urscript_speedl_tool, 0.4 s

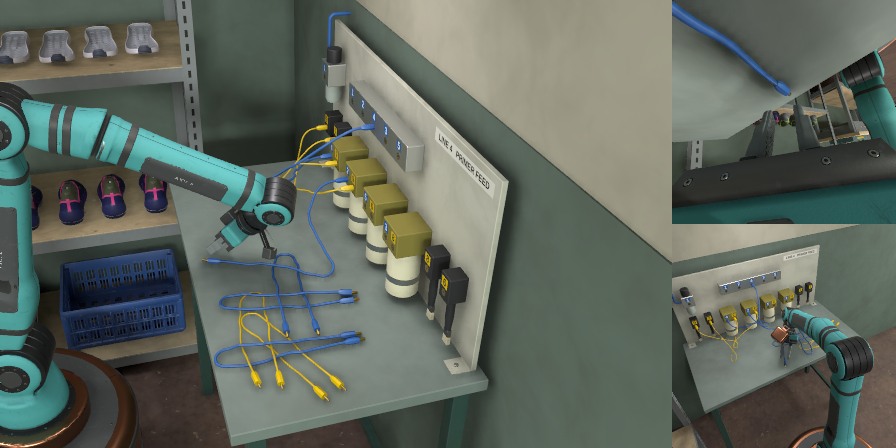R -252 931 1374, -65 70 29, -41 0 -91, 25. Camera 983, 1 53 85, 100 -2 0

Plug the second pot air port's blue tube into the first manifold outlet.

speedl(in_tool([0.040, 0.005, 0.046, 0.00, 0.00, 0.00]), a=5)
rq_move(196)
